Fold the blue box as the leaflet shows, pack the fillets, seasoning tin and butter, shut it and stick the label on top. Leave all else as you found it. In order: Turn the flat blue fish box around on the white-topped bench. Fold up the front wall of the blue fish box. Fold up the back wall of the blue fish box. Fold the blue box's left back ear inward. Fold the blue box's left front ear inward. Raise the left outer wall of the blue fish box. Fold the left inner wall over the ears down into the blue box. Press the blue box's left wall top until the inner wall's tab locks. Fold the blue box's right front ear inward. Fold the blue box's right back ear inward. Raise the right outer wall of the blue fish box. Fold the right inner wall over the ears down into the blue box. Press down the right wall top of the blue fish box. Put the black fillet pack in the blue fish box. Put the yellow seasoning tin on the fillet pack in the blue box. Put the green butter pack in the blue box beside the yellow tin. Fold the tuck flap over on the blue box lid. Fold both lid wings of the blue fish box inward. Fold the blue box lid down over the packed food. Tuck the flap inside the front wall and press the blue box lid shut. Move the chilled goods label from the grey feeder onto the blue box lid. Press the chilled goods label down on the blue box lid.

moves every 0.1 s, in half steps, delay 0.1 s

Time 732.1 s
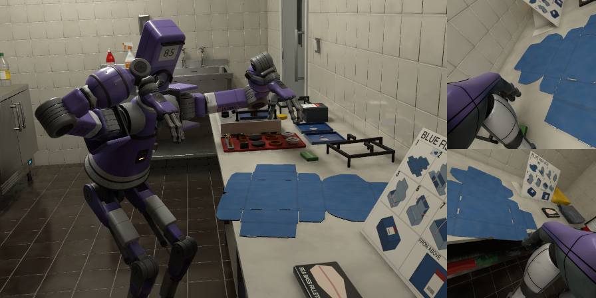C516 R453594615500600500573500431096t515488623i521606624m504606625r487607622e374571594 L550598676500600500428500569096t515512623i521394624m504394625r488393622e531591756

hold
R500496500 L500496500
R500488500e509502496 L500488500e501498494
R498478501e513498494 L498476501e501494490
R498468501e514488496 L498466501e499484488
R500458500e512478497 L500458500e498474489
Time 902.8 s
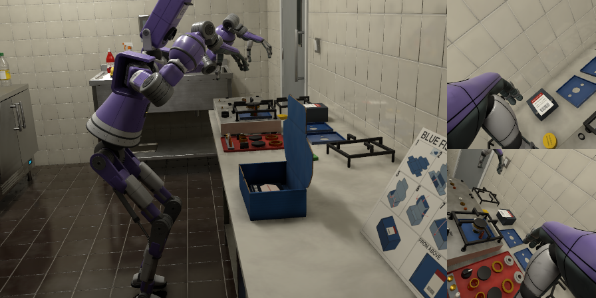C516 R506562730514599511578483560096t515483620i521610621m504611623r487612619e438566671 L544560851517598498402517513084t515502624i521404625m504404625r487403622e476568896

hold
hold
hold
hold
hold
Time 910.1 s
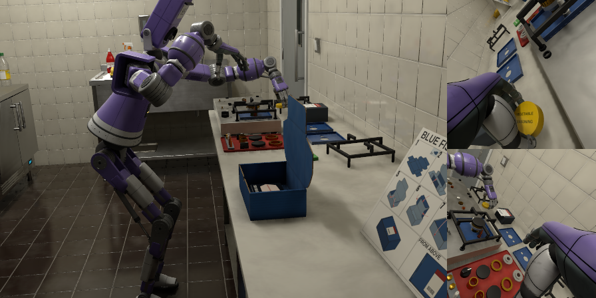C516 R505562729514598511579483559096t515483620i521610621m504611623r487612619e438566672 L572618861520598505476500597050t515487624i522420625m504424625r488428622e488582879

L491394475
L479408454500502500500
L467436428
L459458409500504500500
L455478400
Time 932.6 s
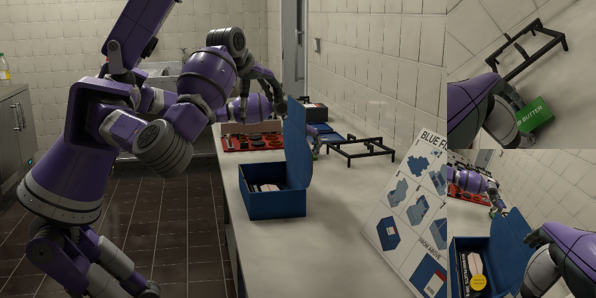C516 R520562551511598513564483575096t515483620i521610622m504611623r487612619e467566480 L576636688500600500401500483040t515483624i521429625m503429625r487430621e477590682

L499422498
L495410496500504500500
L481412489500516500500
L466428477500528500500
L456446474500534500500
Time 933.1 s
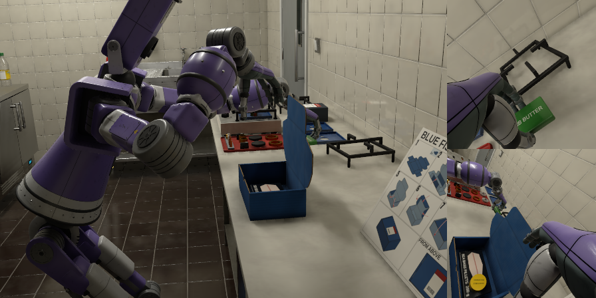C516 R520562551511598513564483575096t515483620i521610622m504611623r487612619e467566480 L574618687500600500401500488040t515483624i521429625m503429625r487430621e477584686

L454462470498536501500
L454472470498538501500
L454472470498538501500
L454472470500536500500
L457476471498534501500
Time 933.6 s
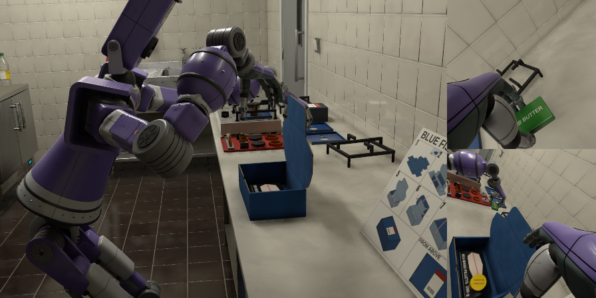C516 R520562551511598513564483575096t515483620i521610622m504611623r487612619e467566480 L563607680500600500402500519040t515483624i521429625m503429625r487430621e470585694

L473484482498522501500
L488494493
hold
hold
B499500500
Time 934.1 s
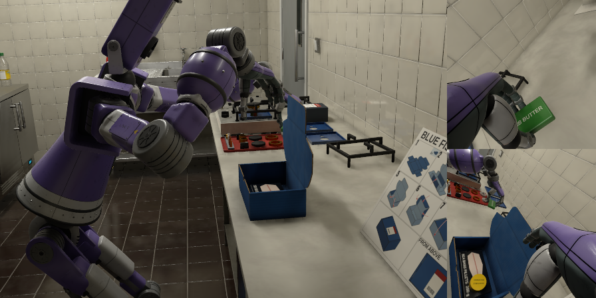C516 R520562551511598513564483575096t515483620i521610622m504611623r487612619e467566480 L557604676500600500406500535040t515483624i521429625m503429625r487430621e468585697

Lt499487498m501504499 B492496500
B480490500
B466482500
B455477500
B448474501
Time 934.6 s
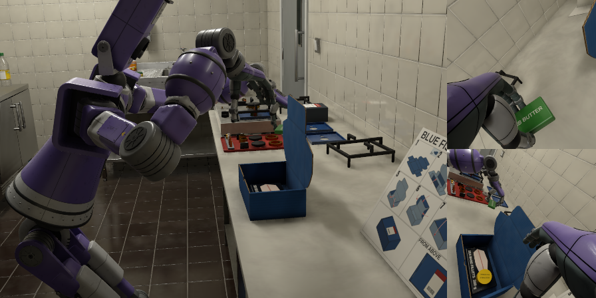C516 R512562546511599513564483575096t515483620i521610621m504611623r487612619e460566476 L548604670500600499406500535040t515483624i521429625m504429625r487429621e461585692

B448474501
B452475500
B461480500
B474487500
B488494500
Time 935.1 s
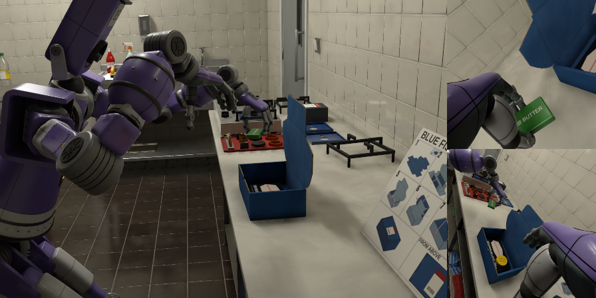C516 R487561531512598514564482575096t515483620i521610622m504611623r487612619e436566462 L523603656500600500406500534040t515483624i521429625m504429625r487429621e437585678

hold
hold
L503502501
hold
hold
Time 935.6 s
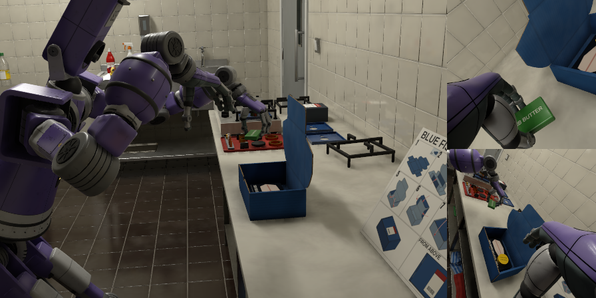C516 R487562531511598513564483575096t515483620i521610622m504611623r487612619e433566460 L523604655500600500406500534040t515483624i521429625m504429625r487429621e434585676

hold
hold
L503500469500516500500
L507498438500530500500
L510498421500538500500
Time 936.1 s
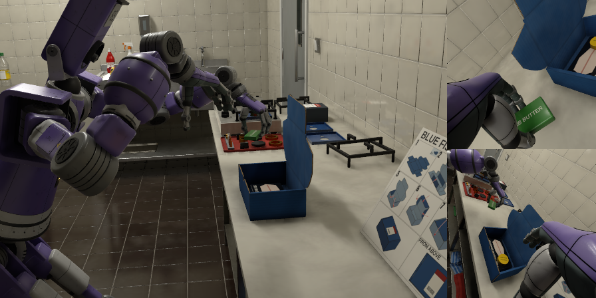C516 R486561531511598513564483575096t515483620i521610622m504611623r487612619e433566460 L523604651500600500409500541040t515483624i521429625m504429625r487429621e435585675

L511498423500538500500
L510500424500538500500
L510498424500536500500
L509498422500538500500
L509498422500538500500t501487498r501501500
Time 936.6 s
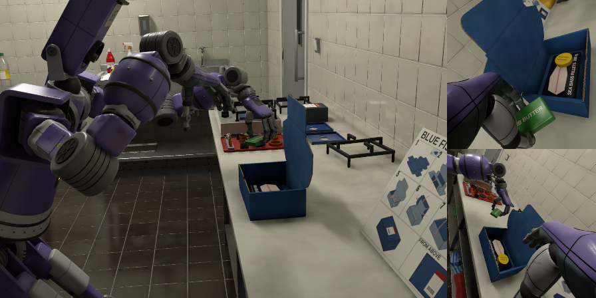C516 R486562531511598513564483575096t515483620i521610622m504611623r487612619e433566460 L526604632500600500427500569040t515483624i521429625m504429625r487429621e443584666

L509498422500538500500
L510500424500536500500
L510500424500538500500
L510500424500538500500
L509500422499538498500
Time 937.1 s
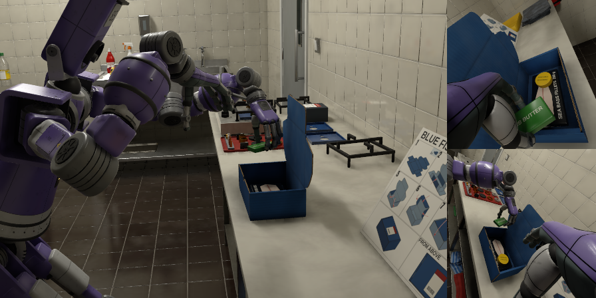C516 R486562531511598513564483575096t515483620i521610622m504611623r487612619e433566460 L528604612500600500455500589040t515483624i521429625m504429625r488429621e452580652

L508506425499536498500
L506526433500532500500
L507548445500526500500
L504566466500516500500
L503574486500508500500
